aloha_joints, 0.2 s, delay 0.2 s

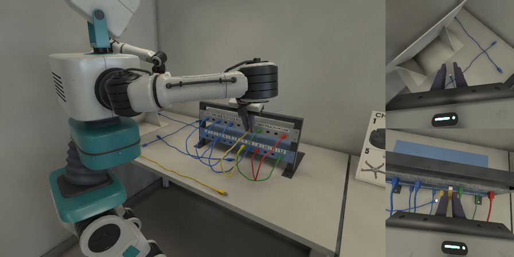R joints 100 48 -106 99 -104 57 -138, 600 -213 179, 48 13 -87, 26 -97 0, 13. L joints 120 49 -117 115 -97 99 -50, 452 341 239, 17 47 -87, 94 -34 0, 23. Torso joints 340. Base. Camera -152 -754 530, 58 73 -36, 78 -62 0
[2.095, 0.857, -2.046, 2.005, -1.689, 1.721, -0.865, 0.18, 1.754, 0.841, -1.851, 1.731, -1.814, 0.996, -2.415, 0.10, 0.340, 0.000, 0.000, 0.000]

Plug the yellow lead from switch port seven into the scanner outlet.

[2.094, 0.857, -2.046, 2.004, -1.689, 1.720, -0.866, 0.18, 1.745, 0.810, -1.844, 1.682, -1.801, 0.991, -2.437, 0.00, 0.340, 0.000, 0.000, 0.000]
